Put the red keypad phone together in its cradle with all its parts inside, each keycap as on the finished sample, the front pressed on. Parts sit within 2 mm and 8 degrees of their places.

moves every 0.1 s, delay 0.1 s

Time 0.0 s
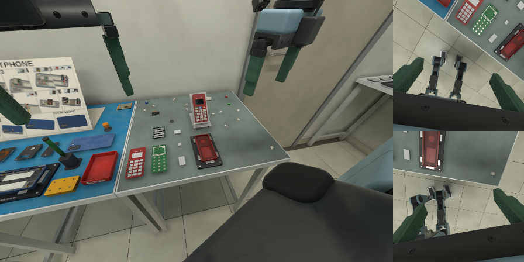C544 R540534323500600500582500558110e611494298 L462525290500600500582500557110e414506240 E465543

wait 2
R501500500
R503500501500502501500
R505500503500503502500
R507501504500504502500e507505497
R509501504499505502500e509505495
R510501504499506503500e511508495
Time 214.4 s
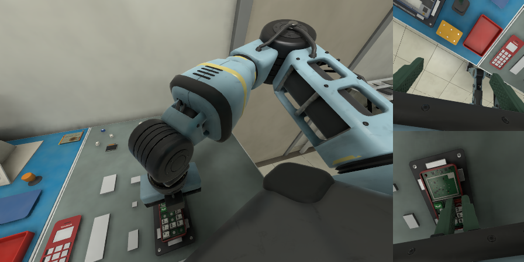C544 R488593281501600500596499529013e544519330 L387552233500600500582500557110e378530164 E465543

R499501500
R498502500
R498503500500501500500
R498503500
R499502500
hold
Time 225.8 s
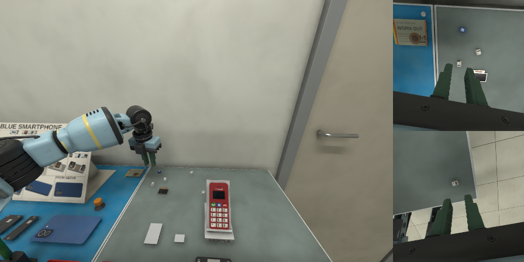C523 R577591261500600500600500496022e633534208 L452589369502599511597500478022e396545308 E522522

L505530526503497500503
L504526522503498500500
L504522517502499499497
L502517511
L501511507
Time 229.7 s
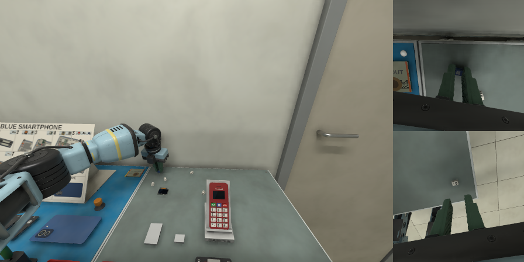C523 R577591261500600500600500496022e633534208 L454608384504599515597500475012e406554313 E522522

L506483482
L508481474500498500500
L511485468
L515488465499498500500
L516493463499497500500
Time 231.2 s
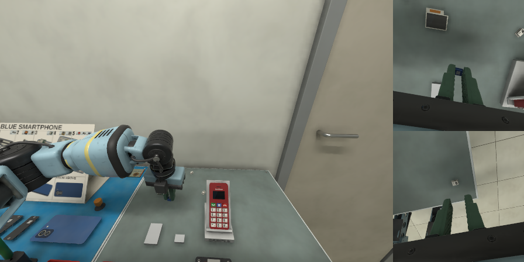C523 R577591261500600500600500496022e633534209 L479596332502599516599500486012e402547311 E522522

L520500463500498500500
L519501464499498500500
L519502465499498500500
L521503464e529496508
L524503463500498500500
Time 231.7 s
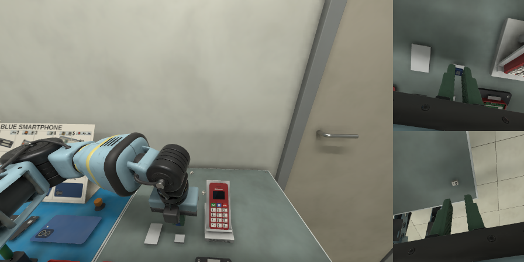C523 R577591261500600500600500496022e633534209 L489597312501599516600501490012e413547316 E522522

L525502462
L525502462500499499500
L522503464499499499500
L519503466499499500500
L517504471500499500500
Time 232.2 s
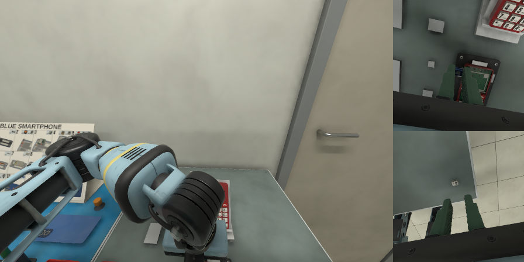C523 R577591261500600500600500496022e633534208 L502597292501599516600500493012e433545319 E522522

L515504477500499500500
L511505484
L507505490
L504504494
L503503497
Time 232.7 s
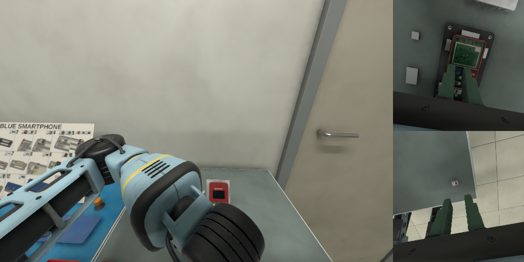C523 R577591261500600500600500496022e633534208 L509599280500599516600501494012e447546318 E522522

hold
hold
hold
L502501500
L505503501500499500500
L503505501
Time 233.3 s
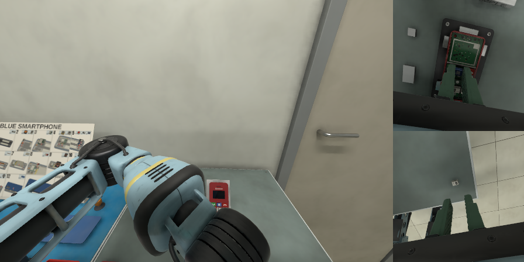C523 R577591261500600500600500496022e633534208 L510600280501599516600500494012e448547318 E522522

L500505500
hold
hold
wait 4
L501501500
hold
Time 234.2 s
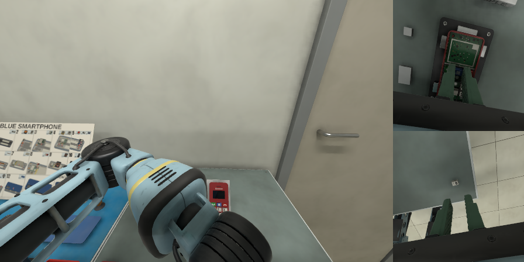C523 R577591261500600500600500496022e633534208 L510602280500599516600500495012e449548318 E522522

hold
hold
L500501500
hold
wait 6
L501500499
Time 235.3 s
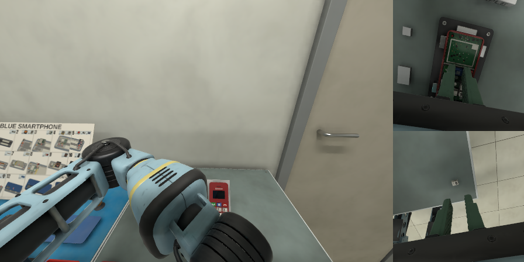C523 R577591261500600500600500496022e633534208 L511602280500599516600500495012e449548318 E522522

hold
L500501500
hold
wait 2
L500500500
L500500500500500500515
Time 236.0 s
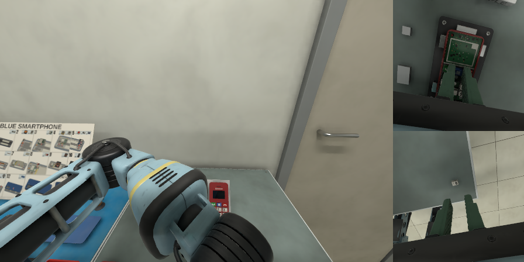C523 R577591261500600500600500496022e633534208 L511602280500599515600500495012e449548318 E522522

L500500500500500500505
hold
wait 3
L501499500
L500497501
L497493505
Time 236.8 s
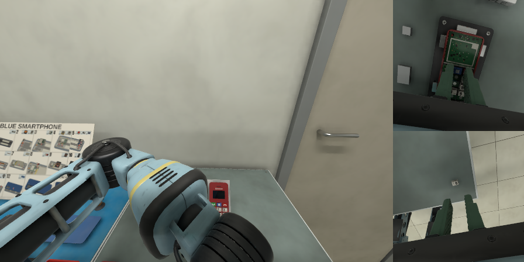C523 R577591261500600500600500496022e633534208 L511602280500599515600500495017e449548318 E522522

L493491510501499500504
L487491516501497500500
L482492522501497500500
L477492528501496500500
L474492532502496500500e459494499
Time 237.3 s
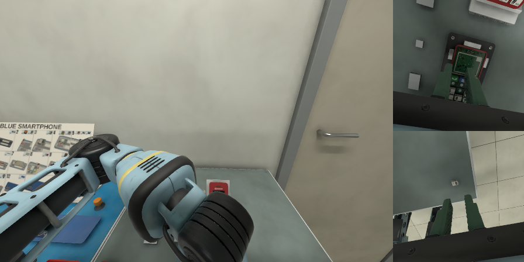C523 R577591261500600500600500496022e633534208 L506598286500599517600500498021e441546319 E522522

L472493535502496500500e455495497
L472494536502496500500e456498495
L474495537502495501500e462500494
L478494538502494501500e470498493
L481496537502494500500
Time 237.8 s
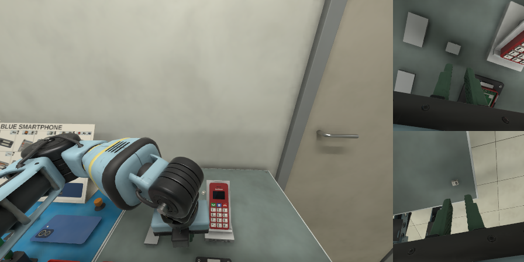C523 R577591261500600500600500496022e633534209 L491595305499598520600500506021e418545317 E522522

L484499538502493500500
L488500540503492501500
L492499542503491501500
L494500542503491501500
L495501544503491501500
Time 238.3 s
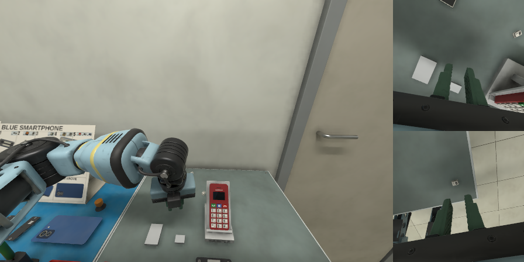C523 R577592261500600500600500496022e633535209 L484595327495597523598500520021e409547315 E522522

L495500544503492501500
L495498543504492501500
L495499543504492501500
L496501544503491501500
L499502543503491501500e517498505
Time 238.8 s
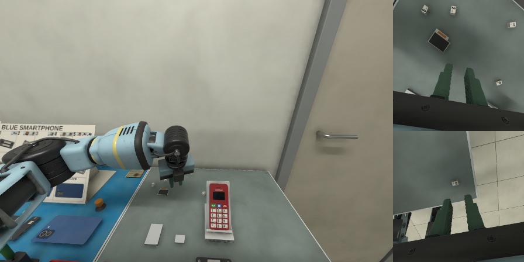C523 R577592261500600500600500496022e633535209 L481595350489596527594501535021e412547316 E522522

L505503542504490501500e524497506
L511503540504489501500
L516504536504489501500
L520511530503490501500
L523514526503490501500
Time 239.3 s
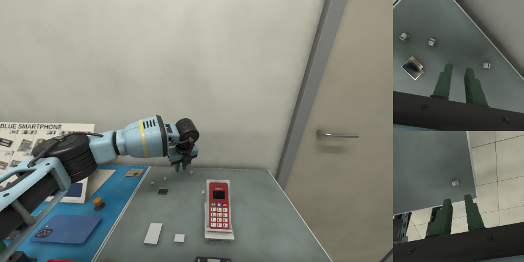C523 R577591261500600500600500496022e633534208 L483595372481594529585501553021e426546318 E522522

L521516520502492501500
L517515514502495501500
L512513509
L508511505501499500500
L504507503
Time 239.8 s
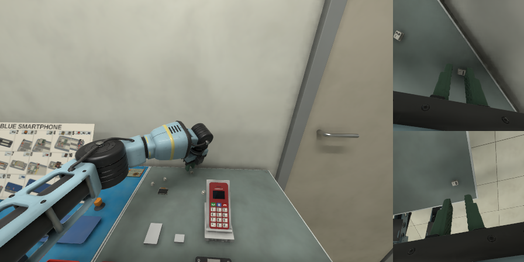C523 R577591261500600500600500496022e633534208 L492603382476593528578501563021e445550319 E522522

L502504502
hold
hold
hold
L500501500
L500503500
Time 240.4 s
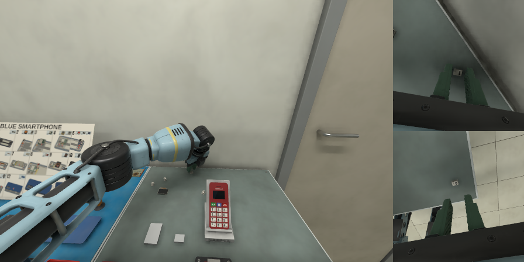C523 R577591261500600500600500496022e633534208 L493605383476593529577500563021e447551319 E522522

L501504500
L501505500
L501505499
L501505500
L500504500
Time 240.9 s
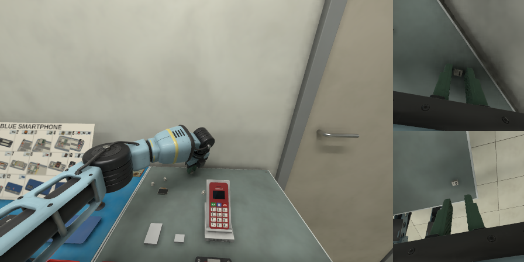C523 R577591261500600500600500496022e633534208 L494607383476593529577500563021e447552319 E522522

L500502500
hold
hold
L500500500500500500496
hold
L500500500500500500496
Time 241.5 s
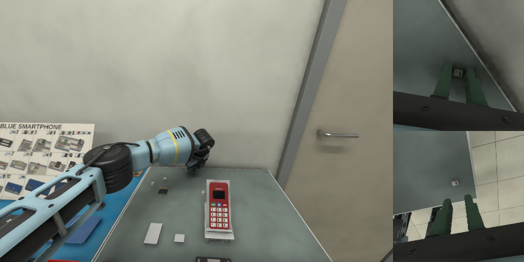C523 R577591261500600500600500496022e633534208 L494608383476593529577500563019e447553319 E522522

L500500500500500500496
L500500500500500500496
L500500500500500500496
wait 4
L500498500
L499496499
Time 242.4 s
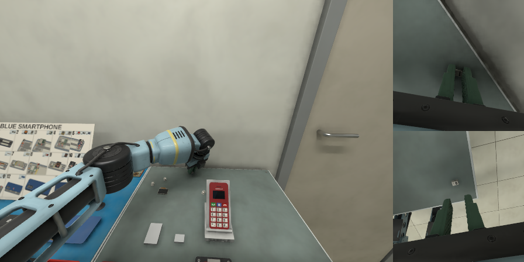C523 R577591261500600500600500496022e633534208 L494608383476593529577500563012e447553319 E522522

L495492497500499500500
L490488493
L483484488500498500500
L477482483500497500500
L473482478499495500500
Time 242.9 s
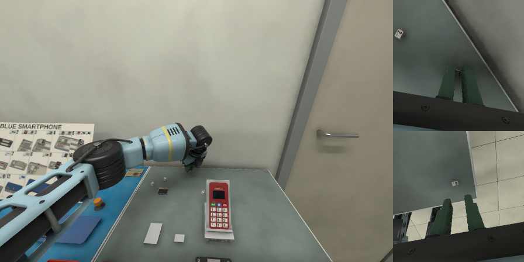C523 R577591261500600500600500496022e633534208 L490603380476593529576500565012e440550319 E522522

L474484475499493500500
L476487470499490500500
L479489465499488500500
L482491461500485500500e478492496
L486492458500483501500e482485495
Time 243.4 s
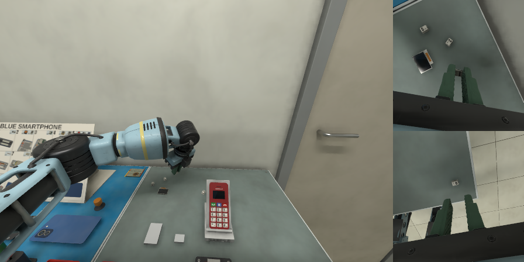C523 R577591261500600500600500496022e633534208 L477595365472593525566500575012e422546318 E522522

Re500499500 L488493458499482501500e487480495
L489493457499481500500e489478494
L489494457499481500500e488477493
L489494457499481500500e491476493
L493495461499482500500e496476493
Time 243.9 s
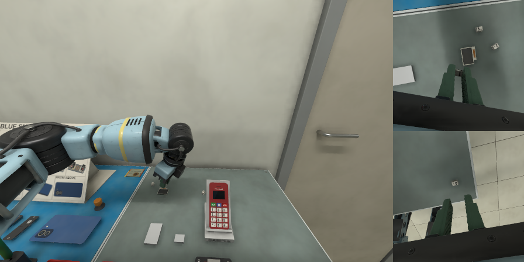C523 R577591261500600500600500496022e633534208 L470591342466593515539499592012e414536315 E522522

L498496465499482500500e500481495
L503498471499481501500e505491499
L507498475499481500500e508495501
L510500478499482500500
L511500480500482500500
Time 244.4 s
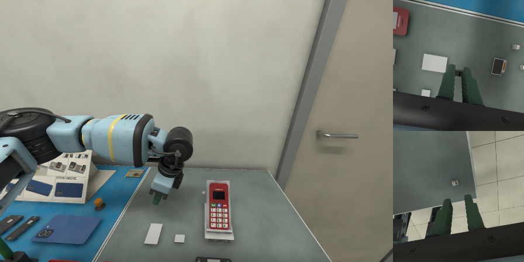C523 R577592261500600500600500496022e633535209 L470590325462593502506500600012e415529313 E522522

L511500480500482500500
L511500480500482500500
L511500480500482500500
L512500480500482500500
L513500479499482500500
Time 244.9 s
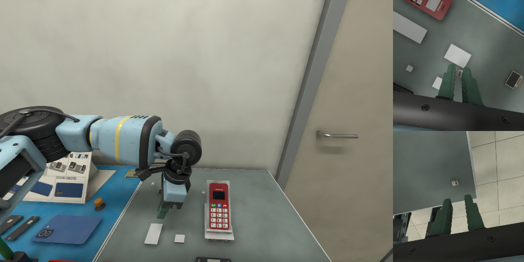C523 R577592261500600500600500496022e633535209 L476590314464593490472500596012e419528314 E522522

L512500479499482500500e507496500
L512500480500483500500
L513500480500483500500
L514500480500482499500
L513500480500482499500
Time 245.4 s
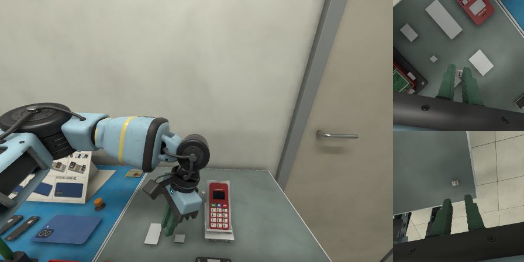C523 R577592261500600500600500496022e633534209 L482590303469593478443500582012e423527314 E522522

L512500481500482500500
L512501481500482500500
L514503481500482500500
L516505482500482500500
L516507482499482500500
